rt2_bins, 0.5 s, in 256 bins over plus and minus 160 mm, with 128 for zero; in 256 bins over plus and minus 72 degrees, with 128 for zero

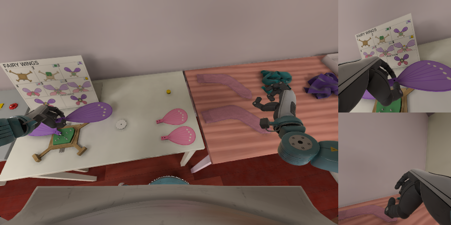R 468 -345 196, 79 20 -57, 55 -64 54, 17, tips 17 25 106, 17 70 108, 6 44 74. L 412 438 92, 19 -28 -94, -81 -58 1, 4, tips 18 -33 106, 19 -59 108, 6 -45 62. Base. Head 0 60. Camera 168 0 574, 50 0 -87, 0 -100 0

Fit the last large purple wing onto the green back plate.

0 128 128 128 128 128 128 210 128 128 128 128 128 128 128 128 128 120 140 82 128 128 133 255 128 128 128 128 128 127 128 128 128 128 128 128 128 128
